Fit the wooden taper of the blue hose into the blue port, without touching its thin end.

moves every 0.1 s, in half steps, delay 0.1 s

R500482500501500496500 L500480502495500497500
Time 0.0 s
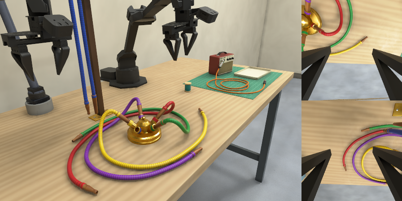C523 R434537386498600500561501579066 L526537430499600501562499579066

L496476503494504501500
L493470505490510503495
L489470508487520510500
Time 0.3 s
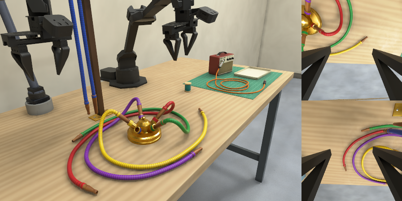C523 R434537386498600500561501579066 L526537430499600501562499578066

L485476508484528516495
L483478509483534521500
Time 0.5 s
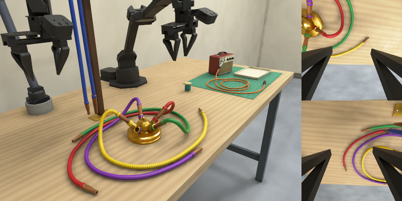C523 R434537386498600500561502579066 L525538430496600501566502575061

L479480507481536523500
L477482505479536525500
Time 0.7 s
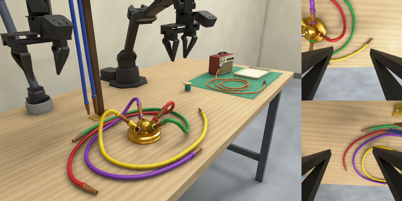C523 R434537386498600500561502579066 L523539430490599499572508568058

L472482504479536525495
L472482504477538524500
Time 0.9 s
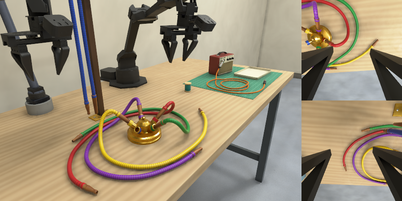C523 R434537386498600500561502579066 L522540430481598498578516560058

L472482504477538524500
L470482502475538522500
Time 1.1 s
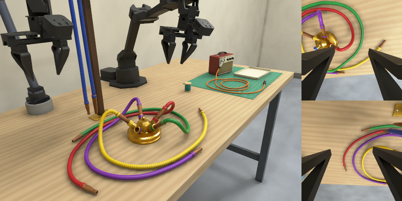C523 R434537386498600500561502579066 L520542430473596496583525551053

L470480502473536522495
L468480503473534522500
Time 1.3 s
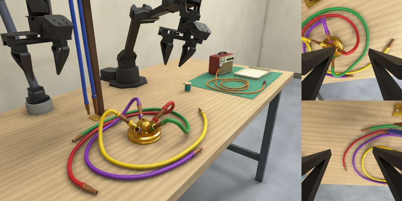C523 R434537386498600500561502579066 L518543430466594495586533539053

L466478503471534522500
L464476501471534520500
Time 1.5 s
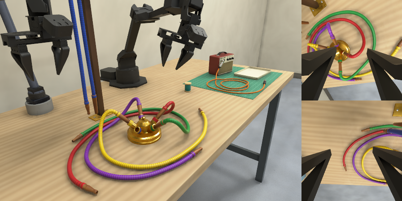C523 R434537386498600500561502579066 L515544430458591494586542528048

L462476502469534521495
L460476500467534521500
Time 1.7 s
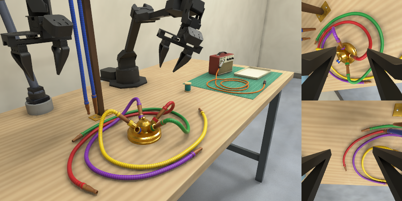C523 R434537386498600500561502579066 L513545430451587493585549517048

L458476500467532521500
L456476500464532519500
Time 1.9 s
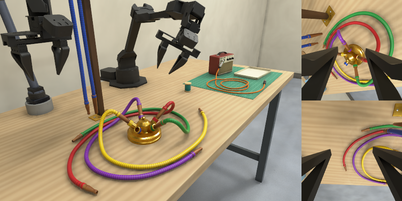C523 R434537386498600500561502579066 L510546430445583493583556505043

L453476499464530519495
R500484500 L449476497462530518500
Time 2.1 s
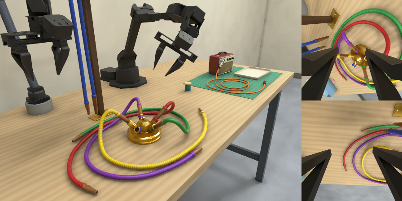C523 R434537386498600500561502579066 L506547430438578492579561493043

L447476498460528518500
L445474496458528518500
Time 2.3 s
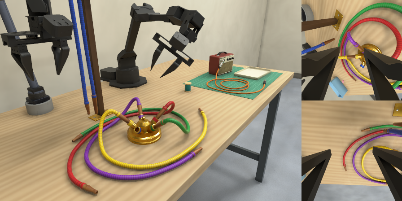C523 R434537386498600500561502579066 L503548430433574491574565481038

L443474496456526519500
L441472496456524519500
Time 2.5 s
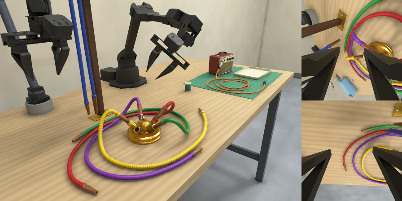C523 R434537386498600500561502579066 L499549430428569490568566469038

L439472497454524519497
L439470495454522517500
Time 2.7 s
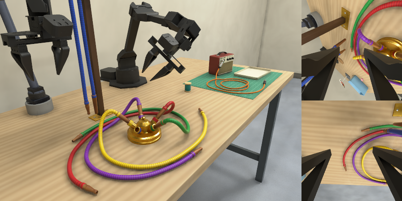C523 R434537386498600500561502579066 L495549429423563488561566457038

L436472493452518515500
L436472493452516515500
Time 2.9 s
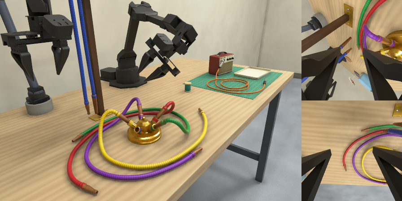C523 R434537386498600500561502579066 L491550429419557487554564446035

L436472491449512513500
L436474491447510514500
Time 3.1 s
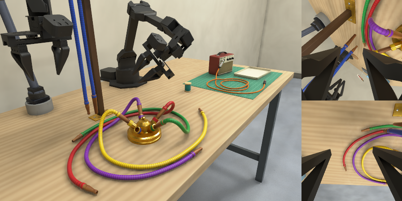C523 R434537386498600500561502579066 L486550428416552485548560436035

L436476489447508512500
L435478487447504510500
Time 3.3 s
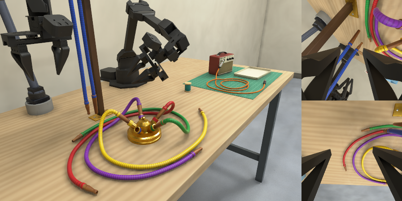C523 R434537386498600500561502579066 L481550428413546481543553427035

L437478485447502508500
L437480485446498506500
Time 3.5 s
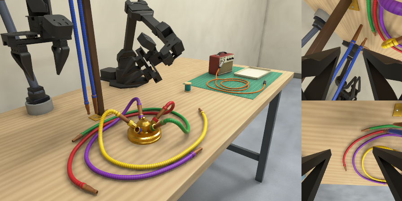C523 R434537386498600500561502579066 L477551427411540478540544419035

L439480485446496504500
L441482484446492504500
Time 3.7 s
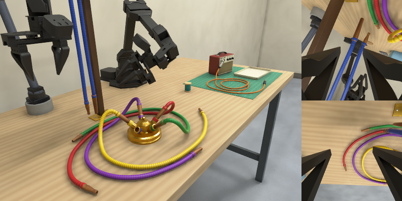C523 R434537386498600500561502579066 L472552426410534473539533414035

L445484482448490502500
L451484483452488501500
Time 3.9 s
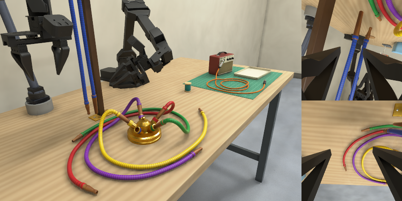C523 R434537386498600500561502579066 L467552425410529468539521410035

L459482484458488500500
L472478488467490499500
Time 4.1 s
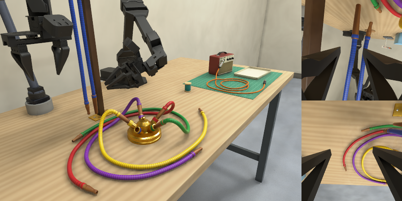C523 R434537386498600500561502579066 L463554423411524462541510410035

L485476492
L493474497488496500500
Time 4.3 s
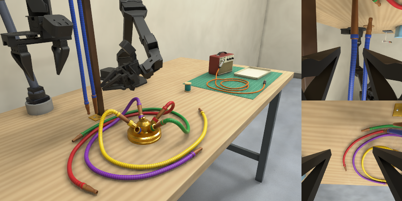C523 R434537386498600500561502579066 L460555422412521458544502410035

L498472498
L498472500492498499497
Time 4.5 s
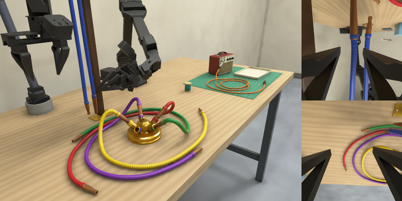C523 R434537386498600500561502579066 L460555422412520456545500411035

L497478494494498501500
L494486487496500503500
